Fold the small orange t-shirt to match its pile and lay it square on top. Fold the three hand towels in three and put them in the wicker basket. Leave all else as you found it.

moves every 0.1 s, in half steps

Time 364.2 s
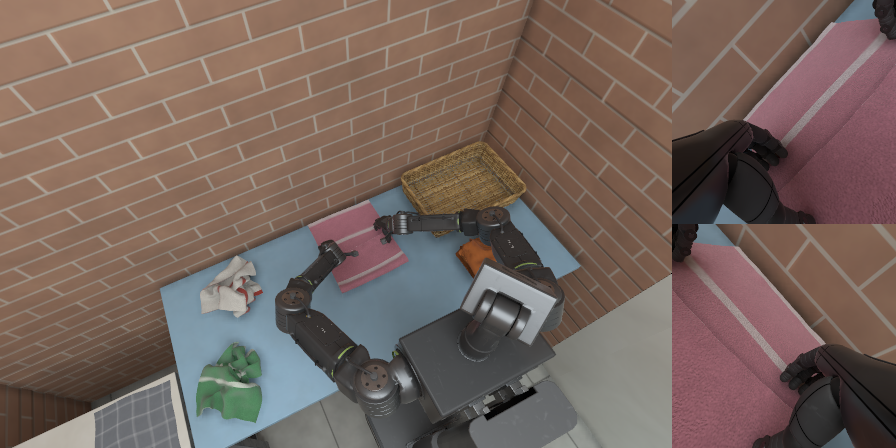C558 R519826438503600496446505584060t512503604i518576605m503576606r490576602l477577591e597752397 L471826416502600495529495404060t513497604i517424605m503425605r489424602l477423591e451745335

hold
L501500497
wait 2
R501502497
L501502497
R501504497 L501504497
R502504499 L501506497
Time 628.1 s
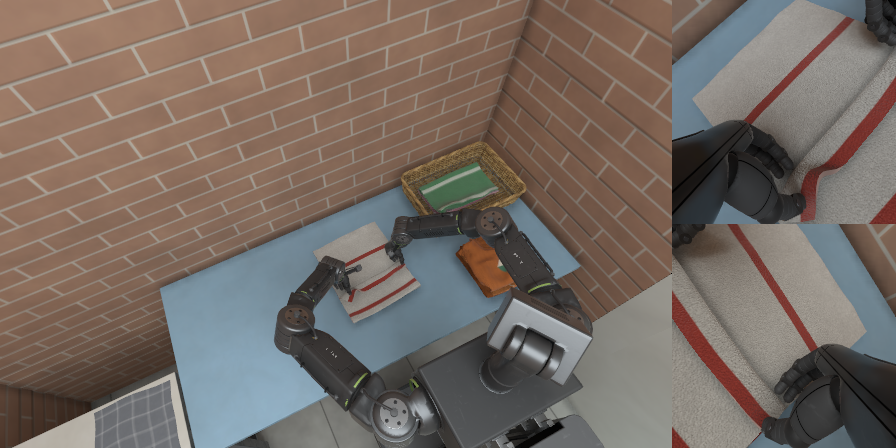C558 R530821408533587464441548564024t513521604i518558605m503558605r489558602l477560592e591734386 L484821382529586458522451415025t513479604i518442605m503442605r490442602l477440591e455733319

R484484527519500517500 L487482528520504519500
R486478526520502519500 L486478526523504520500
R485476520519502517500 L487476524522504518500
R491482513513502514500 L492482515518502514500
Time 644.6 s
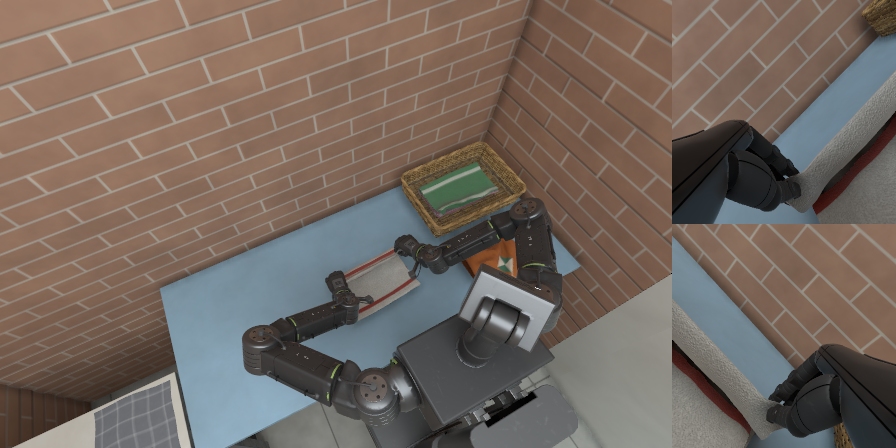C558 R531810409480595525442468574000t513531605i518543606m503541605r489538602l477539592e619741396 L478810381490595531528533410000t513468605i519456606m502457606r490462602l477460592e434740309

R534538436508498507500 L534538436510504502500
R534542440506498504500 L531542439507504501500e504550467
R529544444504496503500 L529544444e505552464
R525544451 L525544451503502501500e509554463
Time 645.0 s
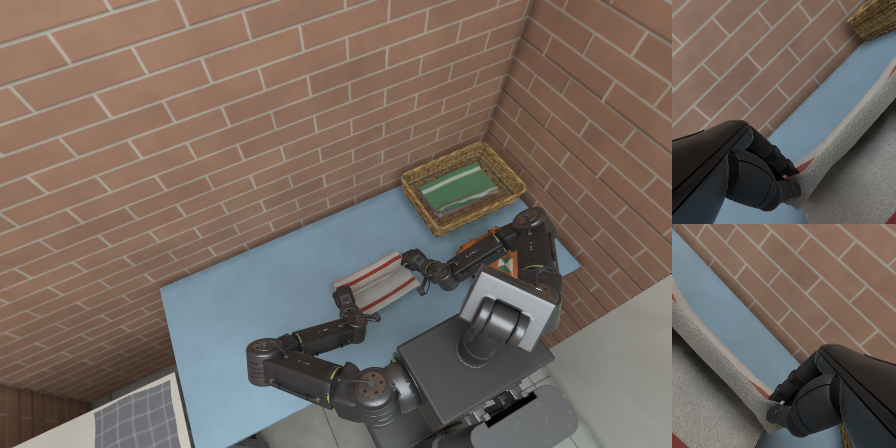C558 R536816400477593528441464572000t513531605i518543606m503541605r489538602l477539592e623748393 L483816371490593535526536411000t513468605i519456606m502457606r490462602l477460592e434749304

R521540459501498502500 L520542458503502501500e510548464
R518534467503498501500 L515536466e508538470
R512526479 L511526477e506524480
R507516488 Lt503472486
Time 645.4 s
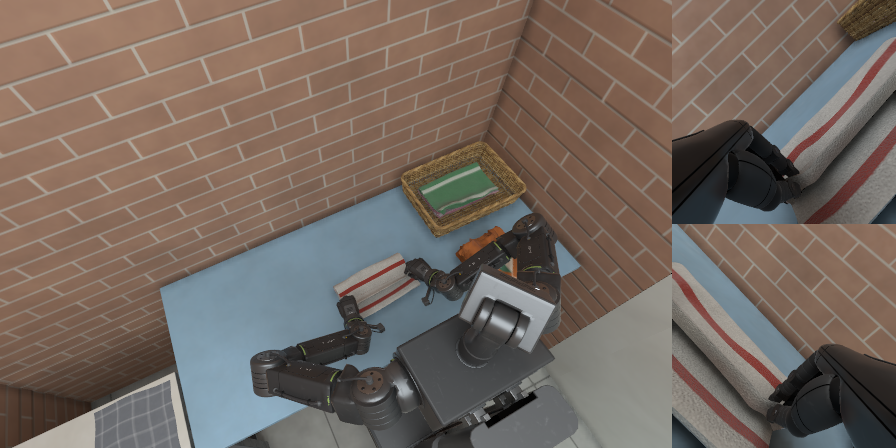C558 R538821394476593529441463572000t513531605i518543606m503541605r489538602l477539592e623752390 L486822366490593536525537411000t513468605i519456606m502457606r490462602l477460592e436756298

hold
hold
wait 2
R501500497497500499500t502523490i498486494m501497498r500504501l499503501 Lt503476489i498513494m502505497r499497501l498497501
Rt500504498i500504500m500512501r499514502l496513503 L501500497497500499500t501496498i499496500m501490501r499486502l497488503
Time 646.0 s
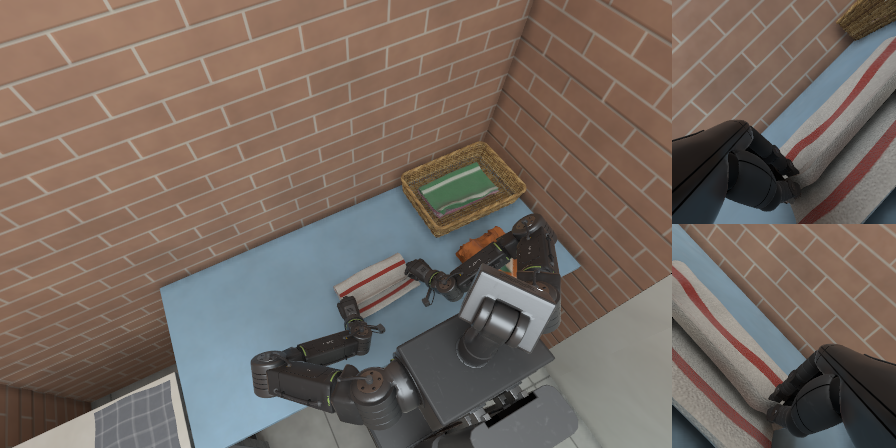C558 R539822394477593529441463572000t513531605i519543606m503541605r489538602l477540592e623753390 L486822366490593536525537411000t513468605i519456606m503456606r489461602l477460592e436757298

R499498498496500497500t499481501i500525501m500526502r498531502l498529501 L504498498495500498500t500520501i499476501m501477501r498468502l497472501
R499498498496500497500t499472500i499528500m501528501r500530500l501531498 L504498498t499529500i498471499m500475500r498467500l501469499
Rt500470500i499527498r501520499l503524497 L504500498496502500500t499530500i498475498m500481499r501480498l503476497
Rt500484499i498514498m501513499r502509498 L501500497t500517499i499487498m500487499r502491498
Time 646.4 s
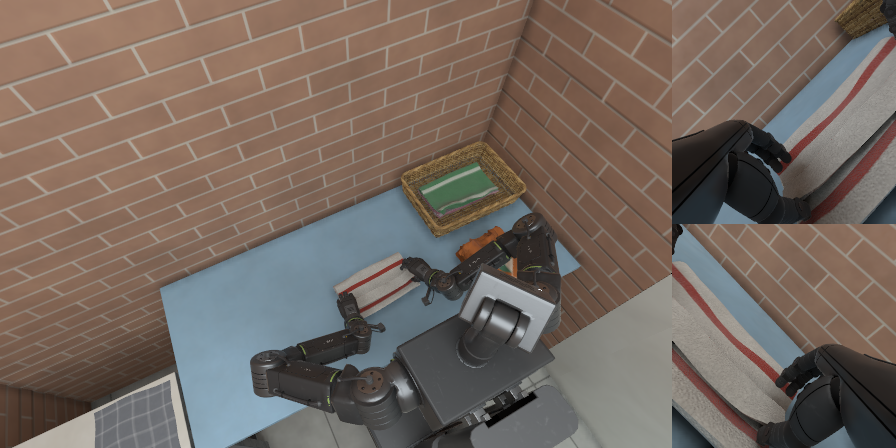C558 R539821394478594527440465572048t513508605i519570606m503569606r488570604l475572592e623752391 L486822366491594534525535410048t513491605i518429606m503432606r487429604l476430593e436756298

Rm500507499r501507499l502504499 Lt500506499m500493499r502495499l501493498
Rl501502499
hold
Rt500501500
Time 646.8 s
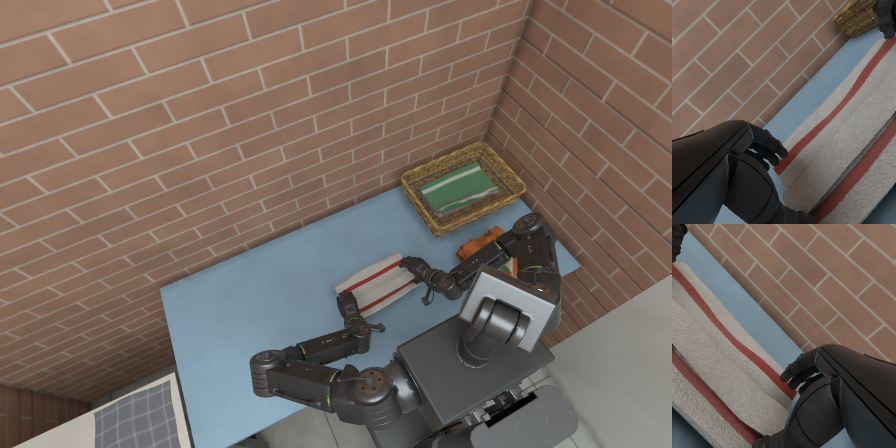C558 R539821394478594527440465572061t513502604i517576605m504575605r489576603l477577591e623752391 L486822366491594533524534409060t513497604i517424605m503425605r489424603l477423591e436756298

hold
R499500498496500497500l500499501 L502500499496498497500
R498496496489500492500 L503498501489498496500
R496494497482500484500l500499500e486470518 L504494505479496492500
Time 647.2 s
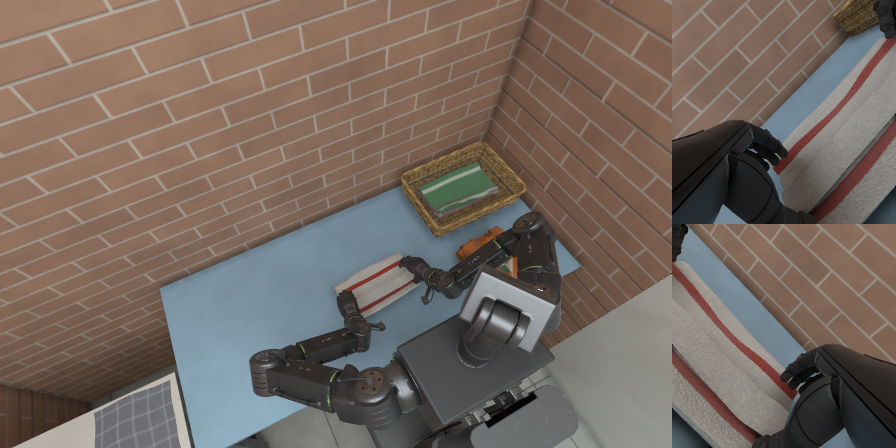C558 R538821394480595523440470574060t513503604i517576605m504576605r489576603l477576591e623751391 L487821366492595530526531408060t513497604i517424605m503425605r489424603l477423591e436755299

R494492496472500478500l500501500 L505492506467494491500
R489490496467502471500 L506490508459494488500
R488490497464502470500l500501500 L509490509456494485500
R486490498463502469500e454450528 L508490512455494484500e499458545
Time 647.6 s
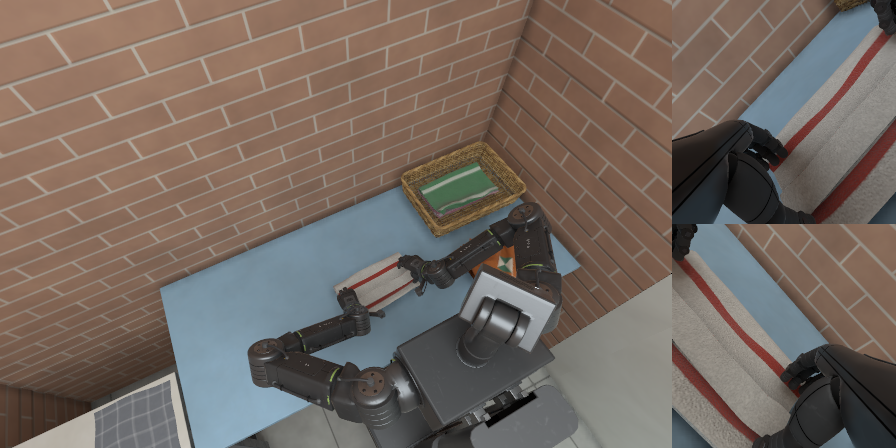C558 R537820393496600505438494578060t513503604i517576605m504576605r489576603l477577591e619745395 L488820367498600506531507405060t513497604i517424605m503425605r489424602l477423591e435751304

R484492499461502470500e449448528 L508492512453496485500
R482492500461502470500 L507492514455496484500
R482494500465502472500 L507494514457496485500
R484496499471502476500 L506494513463496487500
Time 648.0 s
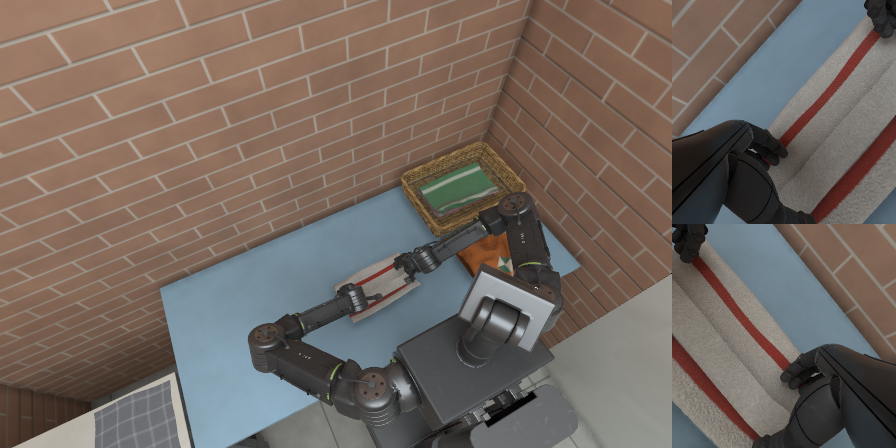C558 R535819393513598483440521577060t513503604i517576605m504576605r489576603l477577591e610738399 L489819368507598480532479408060t513497604i517424605m503425605r489424602l477423591e436745311

R488498499475500481500 L505496511471498489500
R493498499483500488500 L503498507481500493500
hold
L502500499497500499500
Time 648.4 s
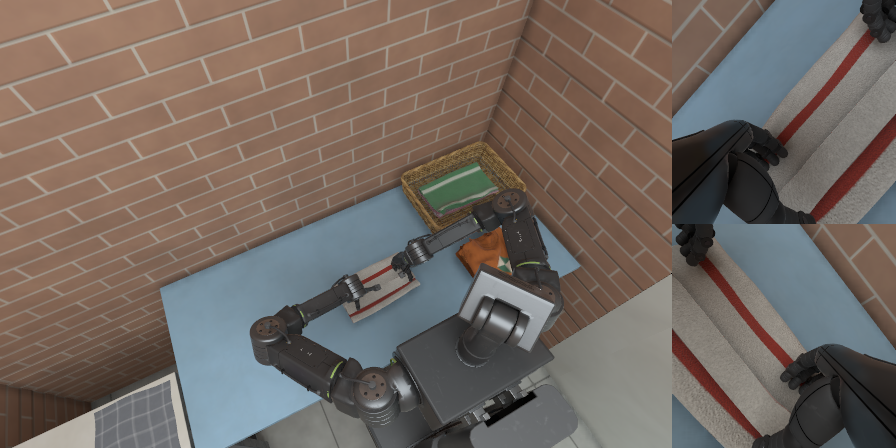C558 R534818392520595474442533574060t513503604i517576605m504576605r489576603l477577591e606735400 L490818369511595470532468411060t513497604i517424605m503425605r489424602l477423591e438743315

R499502498
R499502498
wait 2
R503508496499500498500 L501508497498500501500
R503516492 L504514494
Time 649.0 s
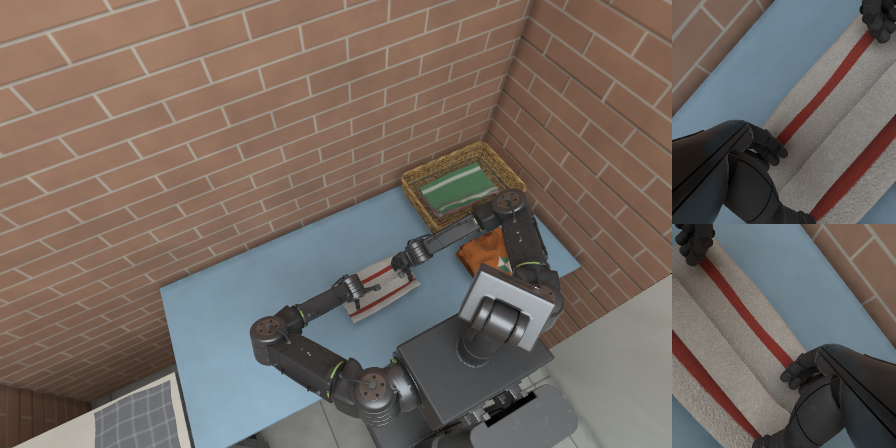C558 R534818392520594474442533574060t513503604i517576605m504576605r489576603l477577591e605735400 L490818369511595470532468411060t513497604i517424605m503425605r489424602l477423591e438743315

R507522488499502498500 L506522489497500499500
R509522482499502498500 L509522482497500499500
R511516477 L510516475497500499500
R513508472 L515508471
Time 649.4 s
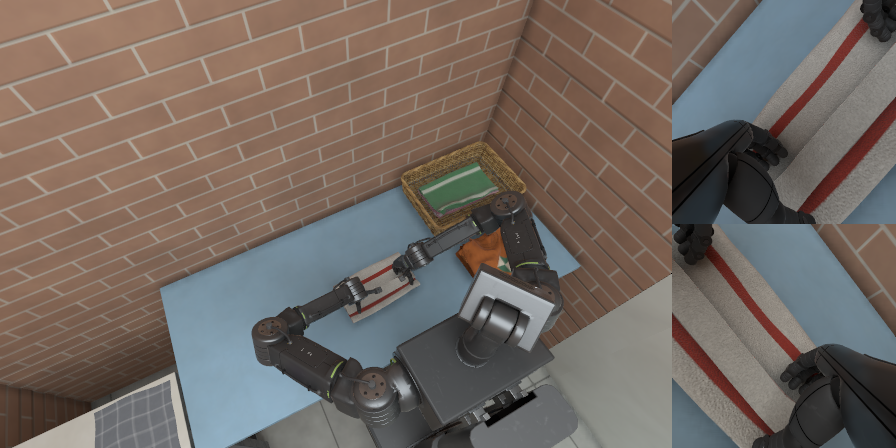C558 R535821390521594473443534575060t513503604i517576605m504576605r489576603l477577591e605738400 L491821367511594468532466411060t513497604i517424605m503425605r489424602l477423591e438745315

R516502468 L516502468e496496497
R518496467e509494500 L518498467
R518492467 L516490468
R515486471 L515486471503500501500
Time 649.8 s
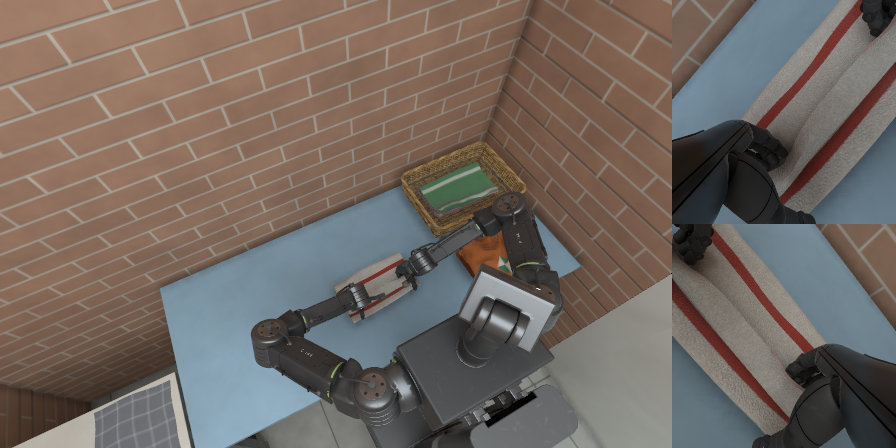C558 R537821385521594473443534575060t513503604i517576605m504576605r489576603l477577591e607738400 L494821362512594468532466412060t513497604i518424605m503425605r489424602l477423591e438745314

R515484471503500501500 L515484471
R515486471504500503500 L515486471504500503500
R516490468506500504500 L516490468505500502500e498496496
R518494467506500504500 L516494468506500504500e497494499
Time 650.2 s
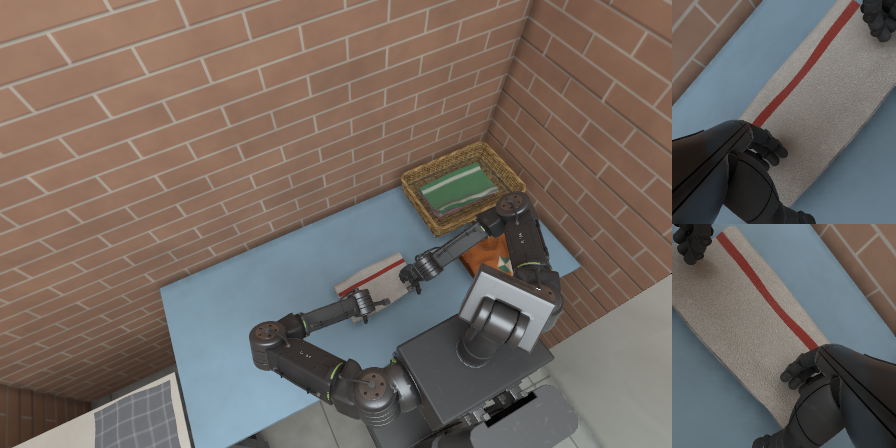C558 R540818380519595475442532575060t513503604i517576605m504576605r489576603l477577591e609738399 L496818357510595470532468411060t513497604i517424605m503425605r489424602l477423591e437745312

R516498468506500504500 L516498468508500503500e499490503
R515498471506500504500 L515498471508500503500e500490504
R513500476504500505500 L513500476e499488507
R511500481 L511500481504500500500e502490508
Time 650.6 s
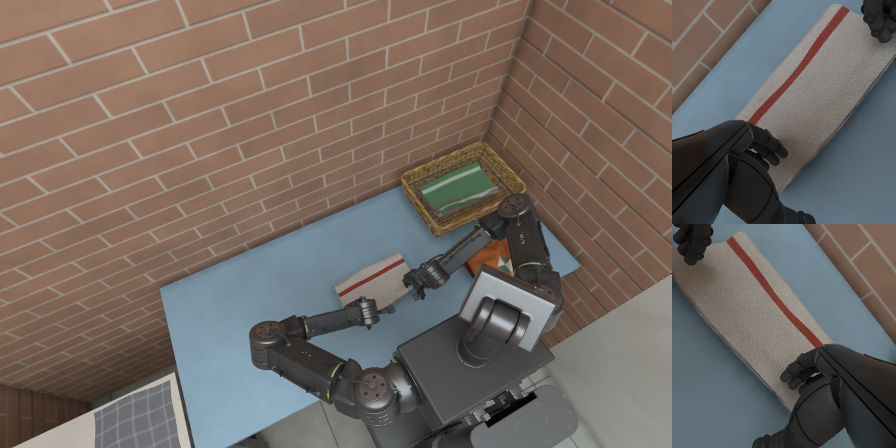C558 R542818376517596479442527577060t513503604i517576605m504576605r489576603l477577591e611739399 L498818352509596475533473409060t513497604i517424605m503425605r489424602l477423591e437744313

R507502488 L507500488
R503502492501500502500
hold
hold
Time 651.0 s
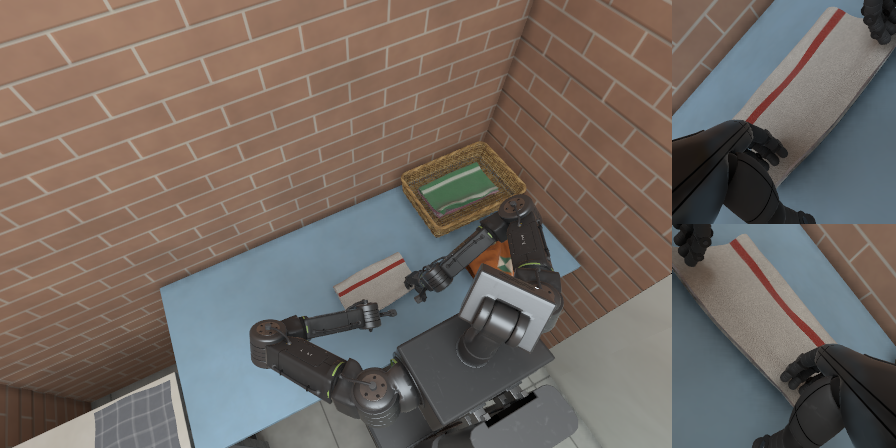C558 R543818374516597479441526577060t513503604i517576605m504576605r489576603l477577591e612740398 L499817351509597476533474409060t513497604i517424605m503425605r489424602l477423591e437743313

hold
R501502506506498504500t500503500i500497500m500497500r500498500l500497501 L496502502506502504500t500496500i500503500m500503500r500502500l500503501
R502502514514496511500t500505500i500491500m500495500r500493500l500495501 L492502506516504506500t500493500i500508500m500505500r500508500l500505501
R502504523525494519500t500505500i500495500m500495500r500490500 L485506509529506511500i500506500m500505500r500510500
